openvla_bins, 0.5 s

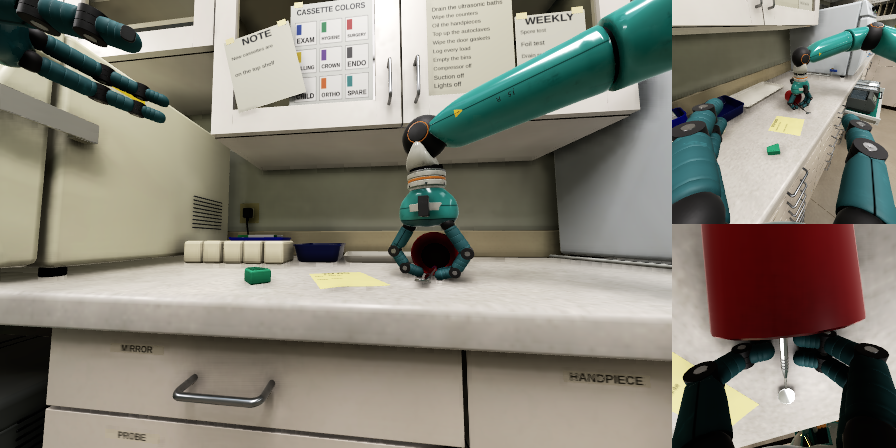R 156 90 371, 3 100 -3, 87 -4 -49, 18, tips 0 -18 130, 12 17 131, -12 17 131. L -209 -153 239, 84 18 51, 51 7 -86, 126, tips 0 75 145, 12 -74 147, -12 -74 147. Camera 65, 0 -100 7

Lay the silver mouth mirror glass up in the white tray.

128 131 128 128 128 130 15 128 133 127 128 124 128 128 125 128 128 128 128 128 128 128 255 128 128 128 128 128 128 128 128 128
